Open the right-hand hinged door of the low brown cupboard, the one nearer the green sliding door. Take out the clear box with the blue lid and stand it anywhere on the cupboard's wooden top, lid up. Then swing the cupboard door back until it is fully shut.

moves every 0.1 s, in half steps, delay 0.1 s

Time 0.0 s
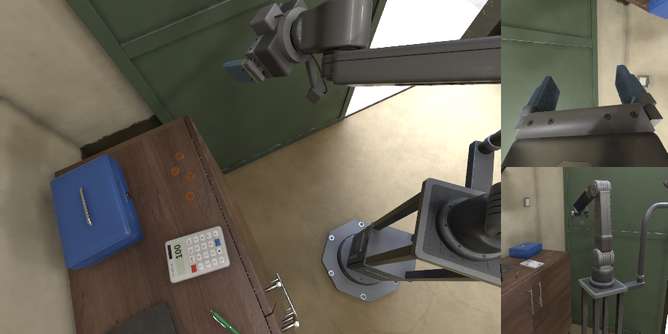C566 R486588348432556548449511415094

hold
R501504496492504503500
R505512493479510509500
R510522487461520517500
R513534479443530525500
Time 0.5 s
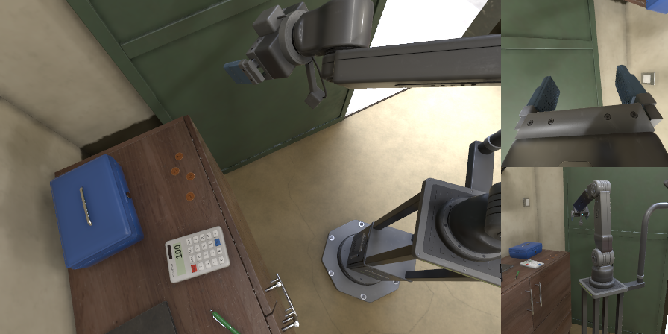C566 R487590347432558545444500417094

R515542474433536529500
R516546470425540531500
R517548468422544529500
R518548466420546529500
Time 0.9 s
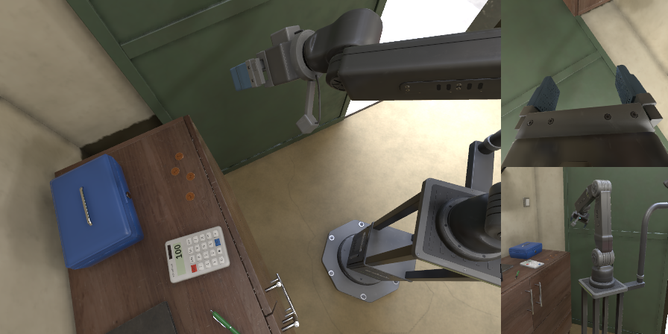C566 R490599342430563533431450448094

R517550464421546527500
R515550463421546525500
R515550463423548521500
R514552460422550518500
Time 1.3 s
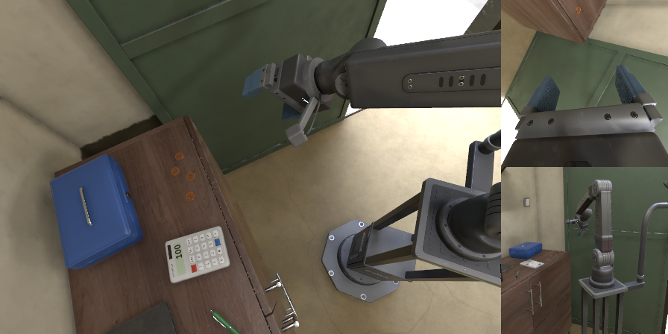C566 R493610334426565521436424510094

R514554458422550517500
R512556458421550514500
R513558456420552511500
R512560453421552510500
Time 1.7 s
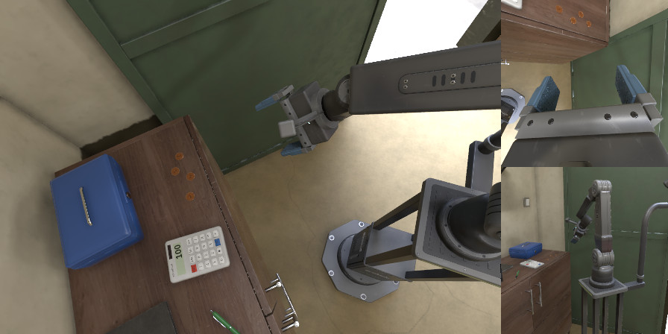C566 R496621325425565511460442571094

R514560449421552505500
R512562447421552503500
R511566444420552501500
R511566444419550498460
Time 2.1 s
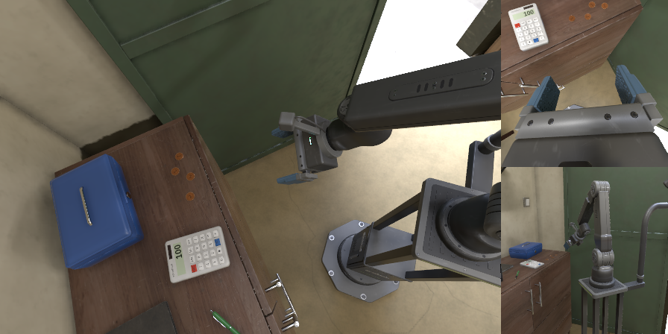C566 R499634314425566503497493600094

R512568442421550494460
R513570441421550492460
R514572439420550490500
R512572436421550488460
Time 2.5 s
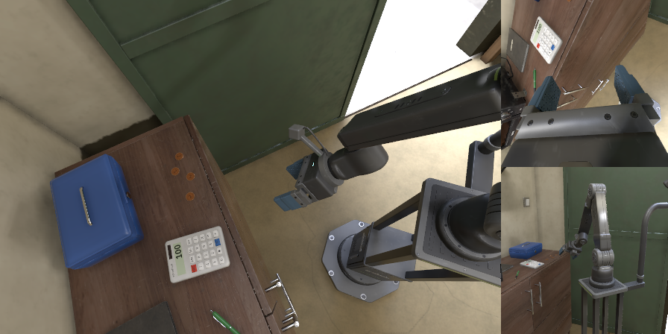C566 R501649302427567491534548581086

R511574433422550486462
R512574432422552484500
R512576432423552482500
R513578430425552479500
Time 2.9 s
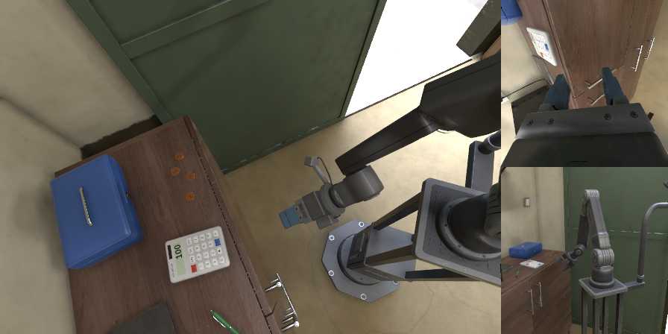C566 R504665288428567480562574525050

R511578429425552477500
R509578428425552477500
R505576429425554477500
R498574430428554476500
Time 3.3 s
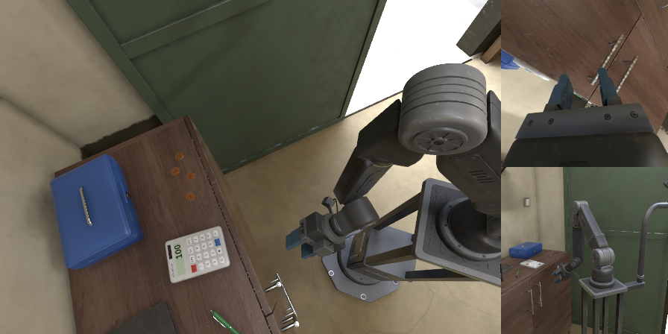C566 R506682273430565471570558459044

R489566435430552476500
R480558443435550481500
R475544454443542486500
R474528468456532491500
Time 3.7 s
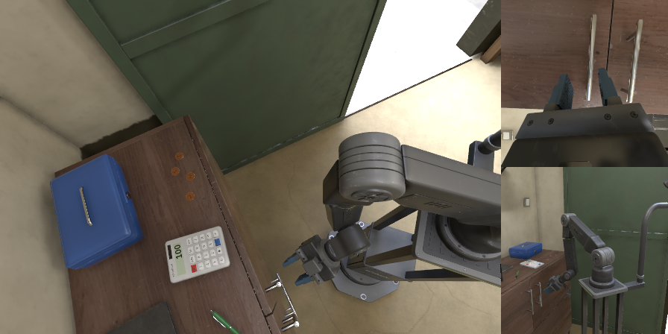C566 R503695259428560467552516416044

R481514482474520494500
R492506493488508497500
hold
hold
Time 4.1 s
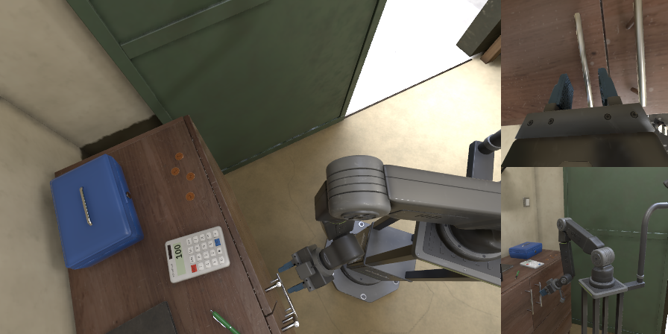C566 R500698256425557466541499409044

R496500499502500501486
R480506490
R463514479
R461516478500498500500
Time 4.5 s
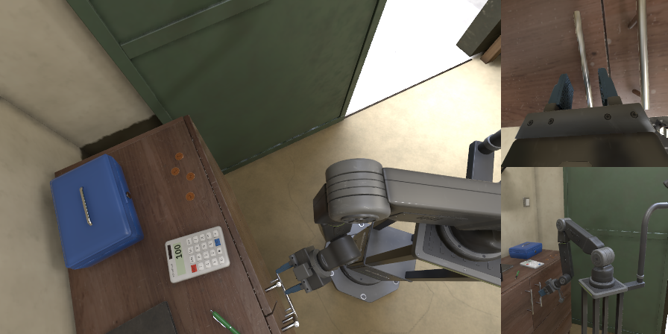C566 R497699255425557466541500409044

R470514484
R484508492
R493502497
hold
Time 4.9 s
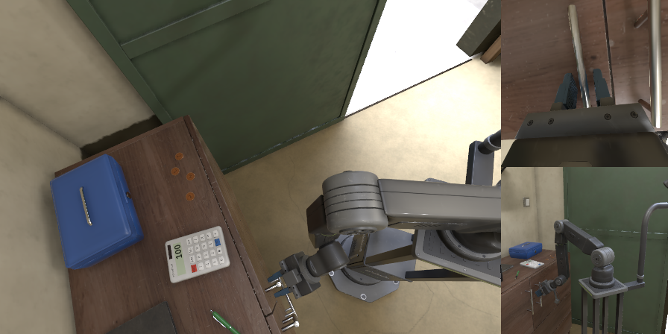C566 R492701252425557465542500409030

R500500500500500500470
hold
hold
hold
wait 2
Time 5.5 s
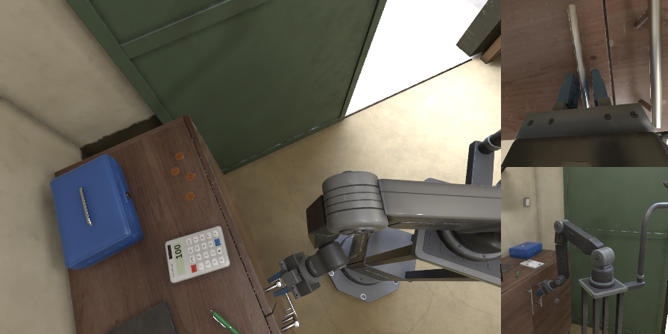C566 R491701252425557465542500409021

hold
hold
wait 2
R503500503
R510500506500498500500
